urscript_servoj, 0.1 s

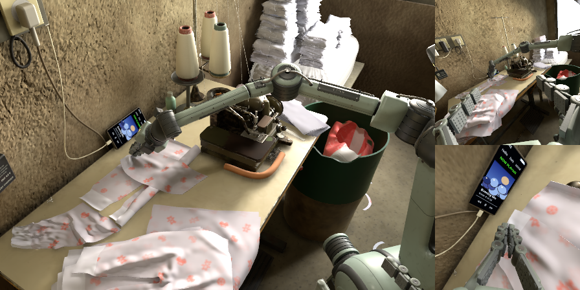R joints 99 41 -117 52 -114 60 139, 792 -530 781, 43 -52 -74, -76 23 -61, 1. L joints 31 42 2 116 -58 74 -39, 468 128 1018, 11 -99 -7, -99 -10 -6, 116. Torso joints 237. Camera 752 368 1536, -19 -74 -65, -97 24 1
servoj([1.7216, 0.7097, -2.0379, 0.9119, -1.9817, 1.0449, 2.4229]) # right
rq_move(252) # right
servoj([0.5379, 0.7355, 0.0400, 2.0298, -1.0101, 1.2895, -0.6751]) # left
rq_move(0) # left
set_torso([0.237])

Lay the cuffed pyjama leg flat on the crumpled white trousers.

rq_move(190) # right
